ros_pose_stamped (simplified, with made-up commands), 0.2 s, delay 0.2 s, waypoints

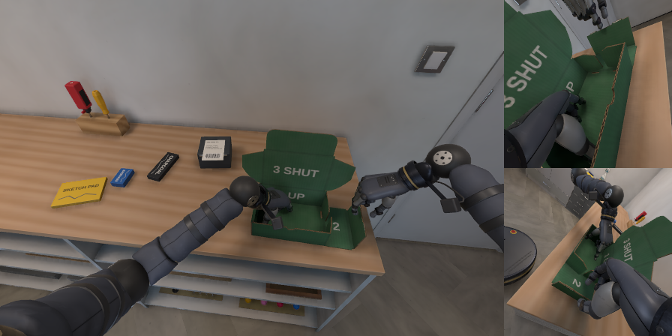R 532 -223 99, 0 0 -100, -1 100 0, 17, tips 15 24 125, 15 69 125, 6 43 74, -10 40 66, -21 39 60. L 525 11 12, 0 0 -100, -73 69 0, 72, tips 15 13 123, 15 -106 124, 7 -43 74, -10 -40 66, -21 -39 60. Base. Camera 127 15 622, 70 13 -70, 18 -98 0
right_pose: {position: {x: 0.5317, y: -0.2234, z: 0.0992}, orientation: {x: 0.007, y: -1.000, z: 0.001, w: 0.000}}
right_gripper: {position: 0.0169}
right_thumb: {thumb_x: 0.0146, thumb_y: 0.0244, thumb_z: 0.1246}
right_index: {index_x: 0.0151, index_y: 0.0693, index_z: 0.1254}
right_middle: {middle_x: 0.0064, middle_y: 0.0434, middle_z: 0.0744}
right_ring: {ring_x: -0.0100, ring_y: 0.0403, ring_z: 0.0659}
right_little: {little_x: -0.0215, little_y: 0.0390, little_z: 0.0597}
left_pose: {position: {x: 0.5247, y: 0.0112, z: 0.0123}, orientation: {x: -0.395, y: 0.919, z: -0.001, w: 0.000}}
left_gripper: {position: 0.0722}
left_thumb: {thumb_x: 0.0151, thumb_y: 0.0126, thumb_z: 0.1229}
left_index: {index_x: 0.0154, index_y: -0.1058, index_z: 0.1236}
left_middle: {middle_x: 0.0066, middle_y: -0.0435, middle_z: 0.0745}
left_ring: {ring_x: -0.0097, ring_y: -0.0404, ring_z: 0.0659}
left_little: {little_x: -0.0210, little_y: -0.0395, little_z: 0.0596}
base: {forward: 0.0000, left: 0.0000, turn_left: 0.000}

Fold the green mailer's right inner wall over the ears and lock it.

right_pose: {position: {x: 0.5346, y: -0.2245, z: 0.0724}, orientation: {x: 0.006, y: -1.000, z: 0.001, w: 0.001}}
right_gripper: {position: 0.0078}
right_thumb: {thumb_x: 0.0147, thumb_y: 0.0313, thumb_z: 0.1246}
right_index: {index_x: 0.0152, index_y: 0.0643, index_z: 0.1254}
right_middle: {middle_x: 0.0062, middle_y: 0.0430, middle_z: 0.0734}
right_little: {little_x: -0.0211, little_y: 0.0391, little_z: 0.0599}
left_pose: {position: {x: 0.5238, y: 0.0113, z: 0.0015}, orientation: {x: -0.394, y: 0.919, z: 0.000, w: -0.003}}
left_gripper: {position: 0.0578}
left_thumb: {thumb_x: 0.0169, thumb_y: 0.0050, thumb_z: 0.1247}
left_index: {index_x: 0.0165, index_y: -0.1075, index_z: 0.1231}
left_middle: {middle_x: 0.0066, middle_y: -0.0435, middle_z: 0.0746}
left_ring: {ring_x: -0.0098, ring_y: -0.0402, ring_z: 0.0648}
left_little: {little_x: -0.0215, little_y: -0.0395, little_z: 0.0588}
base: {forward: -0.0003, left: 0.0000, turn_left: -0.001}
